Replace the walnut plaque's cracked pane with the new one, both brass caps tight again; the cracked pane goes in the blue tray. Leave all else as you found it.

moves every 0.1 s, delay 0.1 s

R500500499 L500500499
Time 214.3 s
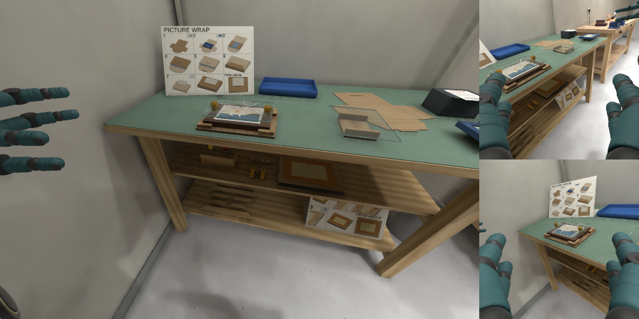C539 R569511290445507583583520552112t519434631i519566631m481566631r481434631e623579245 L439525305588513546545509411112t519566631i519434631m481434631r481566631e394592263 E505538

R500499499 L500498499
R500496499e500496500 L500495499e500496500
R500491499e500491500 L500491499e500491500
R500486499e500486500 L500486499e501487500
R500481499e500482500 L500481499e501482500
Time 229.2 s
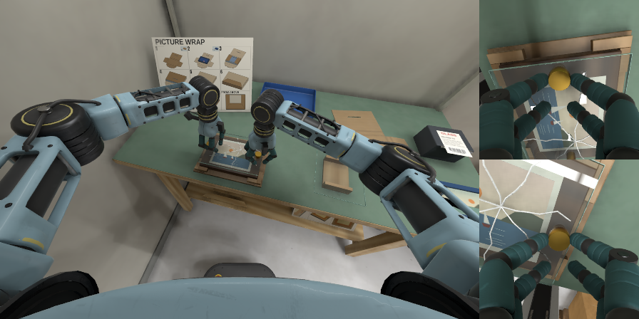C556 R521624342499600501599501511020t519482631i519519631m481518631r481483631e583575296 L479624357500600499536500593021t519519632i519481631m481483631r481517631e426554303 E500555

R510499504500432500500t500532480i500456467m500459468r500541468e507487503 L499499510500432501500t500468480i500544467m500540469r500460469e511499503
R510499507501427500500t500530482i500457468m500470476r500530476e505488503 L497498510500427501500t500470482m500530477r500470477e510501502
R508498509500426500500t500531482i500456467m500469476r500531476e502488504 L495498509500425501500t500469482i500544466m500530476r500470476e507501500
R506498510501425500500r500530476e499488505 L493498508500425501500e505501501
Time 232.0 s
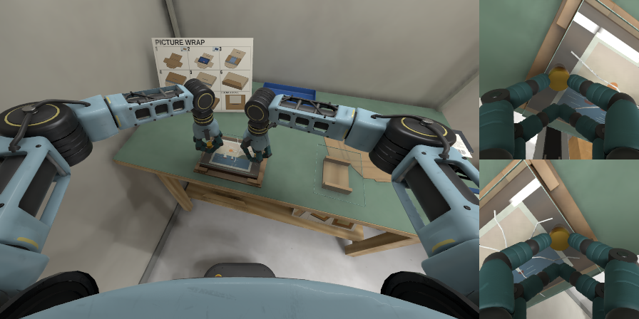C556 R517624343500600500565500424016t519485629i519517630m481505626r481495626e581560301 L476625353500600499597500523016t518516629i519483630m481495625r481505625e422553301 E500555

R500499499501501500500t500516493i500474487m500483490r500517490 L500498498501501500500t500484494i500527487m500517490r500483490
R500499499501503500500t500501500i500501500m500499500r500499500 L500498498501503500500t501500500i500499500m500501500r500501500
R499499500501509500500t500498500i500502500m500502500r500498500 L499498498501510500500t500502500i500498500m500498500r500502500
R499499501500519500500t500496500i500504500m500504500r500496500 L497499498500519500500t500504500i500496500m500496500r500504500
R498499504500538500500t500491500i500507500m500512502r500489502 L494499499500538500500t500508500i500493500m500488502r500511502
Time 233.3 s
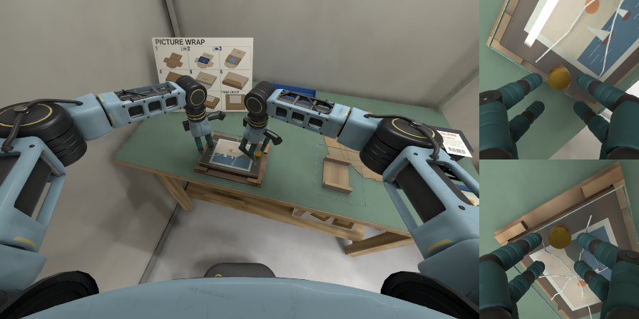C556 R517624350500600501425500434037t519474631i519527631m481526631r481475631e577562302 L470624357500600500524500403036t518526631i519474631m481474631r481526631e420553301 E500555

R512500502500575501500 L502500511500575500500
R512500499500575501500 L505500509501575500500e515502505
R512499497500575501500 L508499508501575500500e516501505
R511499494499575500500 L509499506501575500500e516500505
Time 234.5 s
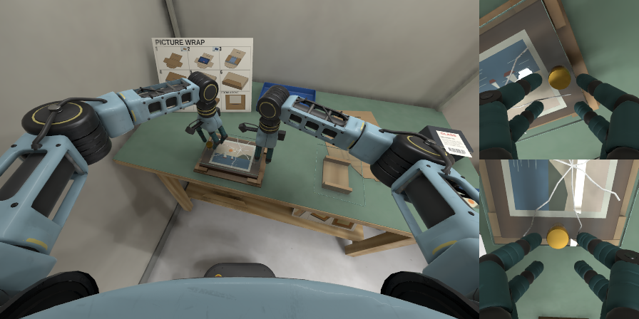C556 R525624345499600501533500594037t519474631i519527631m481526631r481473631e585569297 L478624362500600500432500573036t518526631i519474631m481474631r481526631e430554304 E500555

R491500490500575500500 L503500487500575499500e496499500
R490500492499575500500 L501500487500575499500e494498499
R490500494500572501500 L499500488500571499500e491499497
R492500496500551501500 L498500491500551500500
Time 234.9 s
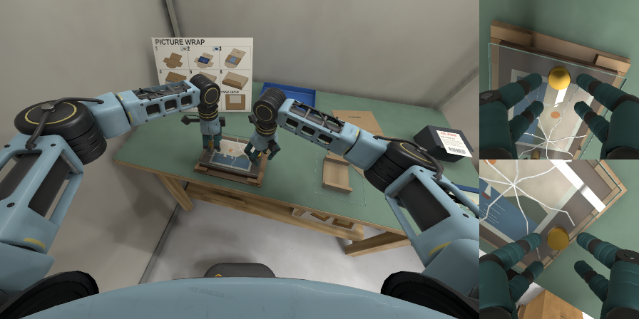C556 R522624342500600500593500536037t519474631i519527631m481526631r481473631e584573296 L480624358501600500512500599036t518526631i519474631m481474631r481526631e428554303 E500555

R496500498500528500500
L499499497500510500500
L500499498
R500499499
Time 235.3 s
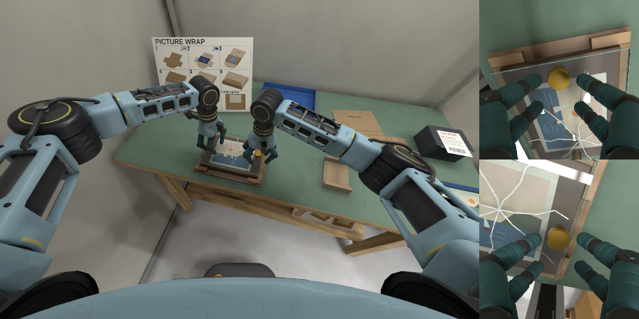C556 R520624342500600500600500501037t519474631i519527631m481526631r481473631e582575296 L479624356500600500545500589036t518526631i519474631m481474631r481526631e426553303 E500555

hold
Rt500511500i500487499m500488500r500511500 L500499499500499500500t500489500i500511500m500512500r500488500
R499499499500498500500 L500499499501498500500
R500500499500494500500t500511500m500488500r500512500 L500500499501494501500t500489500i500511500m500512500r500488500
R502500499500487500500t500502499i500495498m500495498r500505498 L500500500501487501500t500497499i500506498m500506498r500494498
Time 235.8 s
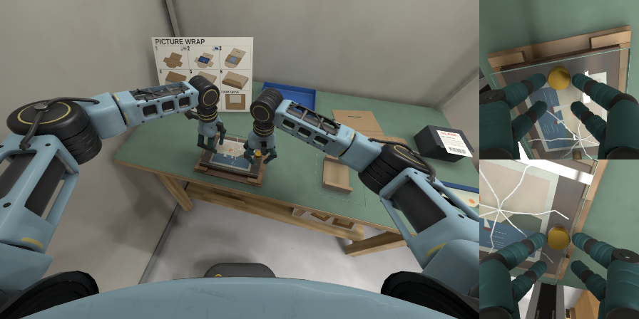C556 R520624342500600500600500502022t519481631i519519631m481519631r481480631e582575296 L479624356500600500545500590023t518519631i519480631m481481631r481519631e426553303 E500555

R504500500500472500500t500514494i500476489m500479490r500521490e504493501 L501500503500472501500t500485493i500524489m500522489r500478489
R508500501500453500500t499525486i500460474m500465476r500535477e507489502 L501500506500452500500t500473484i500539474m500535475r500465475
R509499503500437500500t499530481i500455466m500463470r500538471 L500499509500437500500t500469481i500543468m500537471r500463471
R509498506501429500500m500470475r500530476 L498499510500428500500t500468481i500545466m500532474r500468474
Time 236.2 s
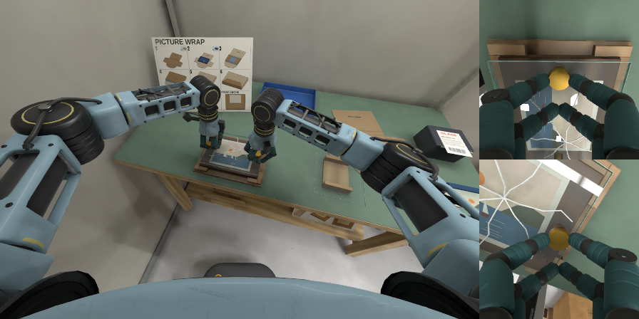C556 R521624342500600500596500530017t519483630i519517630m481505626r481494626e583573296 L479624358500600500518500598017t518516630i519483630m481495626r481505626e427553303 E500555

R508498508501426500500t500532481i500455465m500469474r500532475 L496498509500426500500e509501502
R507498509501425500500t501531482 L493498508501425500500e506500502
R504498510500424500500 L491498507501425500500m500532474e504499502
R502498511500424500500 L490498505501424500500
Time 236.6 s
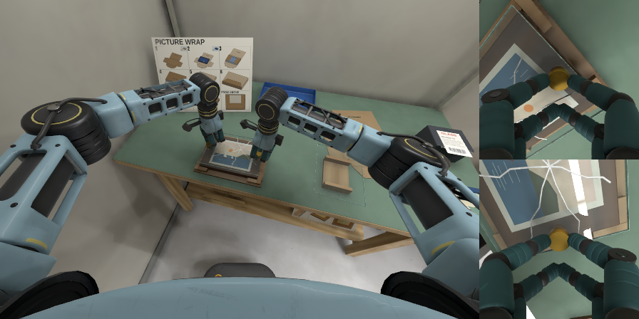C556 R524624344500600500542500591016t518484629i519516630m481504626r481495626e585570297 L478624361500600500439500579016t518516630i519483630m481495626r481505626e429554303 E500555

R499498511500425500500 L489498502500424500500
R496498511501425500500 L488498500500425500500e495500499
R493498510501425500500 L488498497500425501500e494498499
R491498508501425500500 L489498495500425501500e492498498
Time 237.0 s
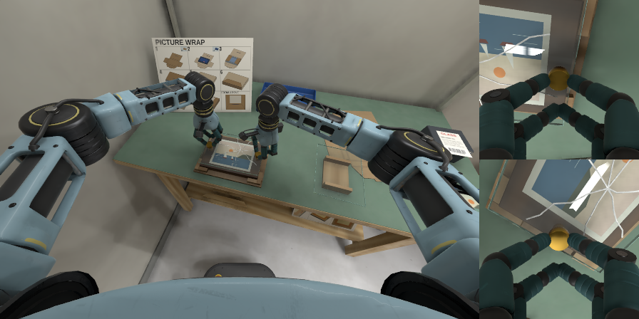C556 R524624348500600500457500590016t519484629i519516630m481504626r481495626e583567298 L475624363500600500400500503016t518515630i519483630m481495626r481505626e428554303 E500555

R490498506501425500500 L490498492500424500500e490499498
R488498504500425500500 L491498490500424500500e489499497
R487498501500424500500 L493498489500425500500e491499498
R487498499500424500500 L496498488500425500500e492499498
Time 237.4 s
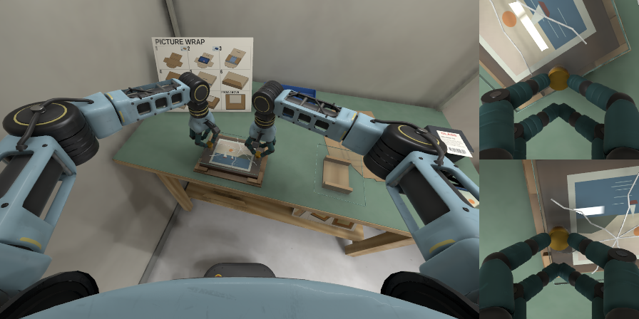C556 R521624351500600500403500525016t519484629i519516630m481504626r481495626e580564300 L471624361500600500434500425016t518515630i519483630m481495626r481505626e424553302 E500555

R488498496501425500500 L498499487500425500500e492500497
R489498494501425500500 L501499486500424500500e494501498
R491498491501425500500 L503498487500424500500e495500498
R492498489500424500500 L506498488500424500500e499500500
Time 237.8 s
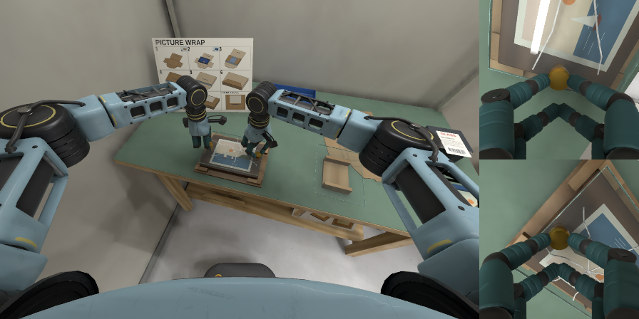C556 R518624350500600500419500441016t519484629i519516630m481504626r481495626e577563302 L470624358500600501514501401016t518515630i519483630m481495626r481505626e420553301 E500555

R495498488500424500500 L508498490500425499500
R497498487500425500500 L510498491500425499500
R500498487501425500500e505494500 L511499494500425499500e505500503
R503498487501425500500e507493500 L512499496500424500500e508499503
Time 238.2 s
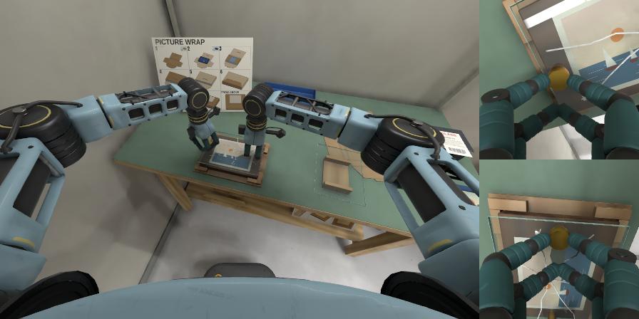C556 R515624346500600500504500400016t519484629i519516630m481504626r481495626e578561302 L473624354500600500590500457016t518515630i519483630m481495626r481505626e420553301 E500555

R504498490501437500500 L510498498500437500500t501469482i499545465
R503498493500461500500 L506498498500461500500
R501498496500482500500
L500499498500495500500
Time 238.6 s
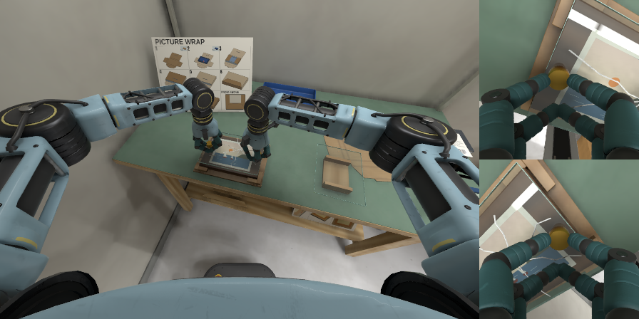C556 R516624343499600500562501421016t519484629i519516630m481504626r481495626e580559301 L476624354500600500598500519016t519515630i519483630m481495626r481505626e421553301 E500555

hold
hold
R499499499501501500500t499524488i500462476m500475482r500525482 L499499498501501500500t500476488i499537477m500526482r500475482
R499499499501503499500t500509497i500486494m500491495r500509495 L499499498501503500500t500491497i500514495m500509495r500491495
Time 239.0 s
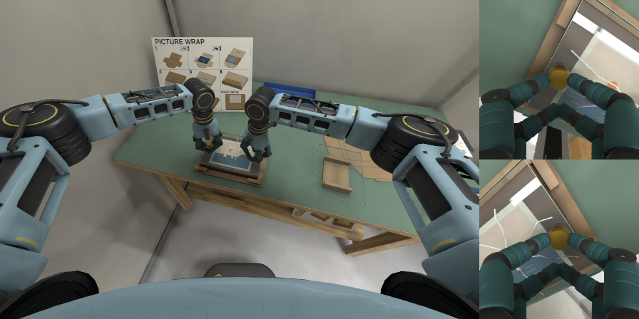C556 R516624343499600500566500424016t519484629i519516630m481504626r481495626e580559301 L476624353500600500597500523016t519515630i519483630m481495626r481505626e421553301 E500555

R498498500500510499500t500499500i500501500m500501500r500499500 L498499498500509500500t500501500i500499500m500499500r500501500
R498498501500519500500t500497500i500503500m500503500r500497500 L496499498500519500500t500503500i500497500m500497500r500503500
R497499504500538500500t500495500i500504500m500504500r500495500 L493499499500538500500t500505500i500495500m500495500r500504500
R497499507500556500500t500490501i500508500m500514503r500487503 L491499500500556500500t499510501i500491500m500486503r500514503e497500499
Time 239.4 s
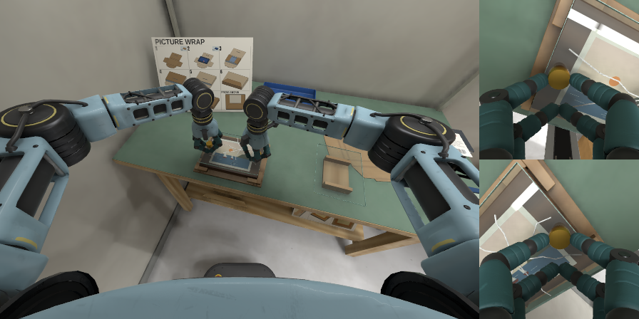C556 R516623344500600500554500416022t519482630i519520631m481507627r481492627e580559301 L475624353500600500600500509022t519519630i519481631m481492627r481507626e421553301 E500555

R498499510500568500500m500516504r500485504 L489498502500568500500t499511501i500493501m500485504r500516504e498498500
R500499511500573500500t500495501i500505500m500515504r500486504 L489498504500573500500t499505501m500486504r500515504e497498499
R503499511500575500500m500510502r500491502 L491499506500575500500m500491502e500499500
R505499510500575500500r500495501 L493499508500575500500r500505501e503501501
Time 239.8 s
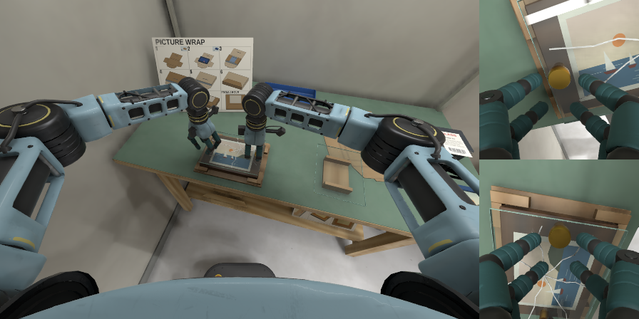C556 R516623347500600500481500402037t519473631i519526631m481522630r481478630e577561302 L472623355500600500578500437038t518528631i519474631m481478630r481522630e419552301 E500555

R507499508501575500500 L495499510500575500500m500497501r500503501e506501502
R509500506501575500500r500498500 L497499510500575500500e508502503
R511499504500575500500e504503498 L500499511500575500500e512502504
R512499502500575501500e505502498 L502499510500575500500m500499500r500501500e513502505
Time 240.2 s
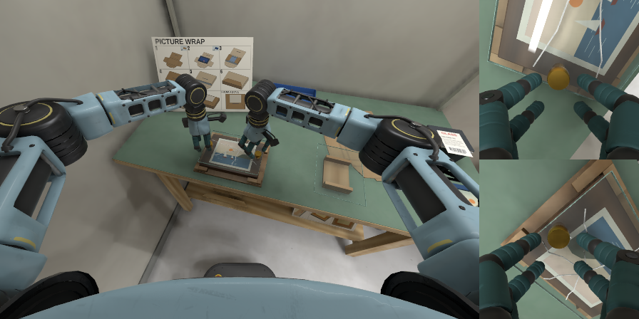C556 R518623350500600500412500452037t519473631i519527631m481525631r481474631e577562302 L470623358500600500502500400037t518527631i519473632m481474631r481526631e420552301 E500555

R513499500500575500500e507503497 L505499509500576500500e516502505
R513500497500575500500m500501500e508505496 L507499508500576500500e515503506
R511500495500575500500e509506496 L510499507500576500500e517503504
R510500492500576501500 L511499505500575500500e515502503
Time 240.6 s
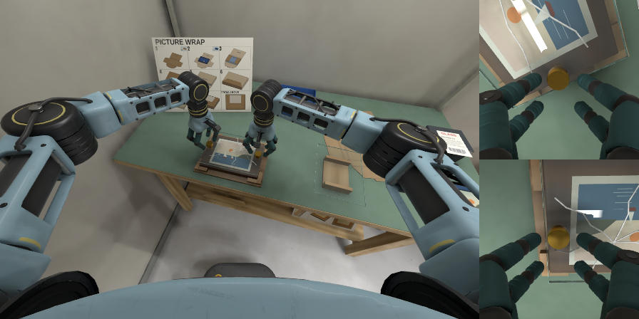C556 R522623351500600500407500536037t519473631i519527631m481526631r481474631e580563301 L472623362500600500424500435037t518527631i519473632m481473631r481527631e424553302 E500555

R508499490500576501500 L512499502500575500500e513502502
R507499489500575500500 L512499500501575500500e512501503
R504499488500575500500 L512499497501575500500e509501502
R501500487500575500500 L511500494500575500500e506501500
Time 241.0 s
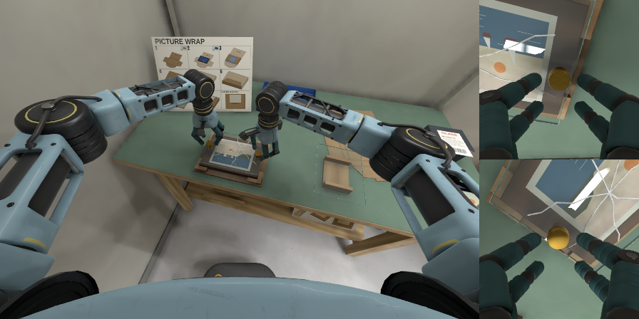C556 R524623348500600501468499595037t519473631i519527631m481526631r481474631e583565299 L476623363500600500401500516037t518527631i519473632m481473631r481527631e428553303 E500555

R499500487500575501500 L509500492500575500500e503501500
R496499487500575501500 L508499490500576500500e501500500
R494500488499575501500 L506499489500575500500e498500499
R492500490499576500500 L504500487500575500500e496500499
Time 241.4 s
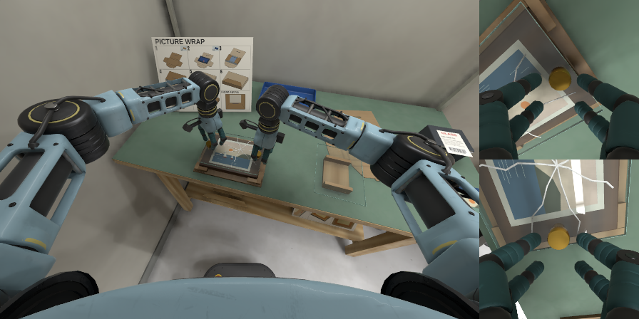C556 R524623344500600501552500585037t519473631i519527631m481526631r481474631e585569297 L479623361500600500449500586037t518527631i519473632m481473631r481527631e429553304 E500555

R490501492499576500500 L501500487500575500500e493500498
R489500495500571500500 L499500487500571500500e492500498
R492500497500551500500 L498500491500551500500e494500498
L499500494500528500500
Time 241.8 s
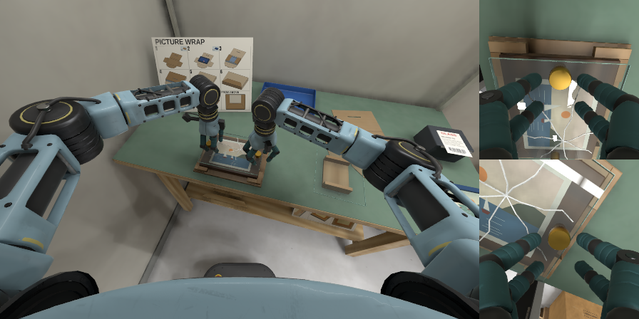C556 R521623342500600500599500517037t519473631i519527631m481526631r481474631e583572297 L479623357500600500531500595037t518527631i519473632m481473631r481527631e427553303 E500555

R499500498500510500500
hold
L500499499
R500499499
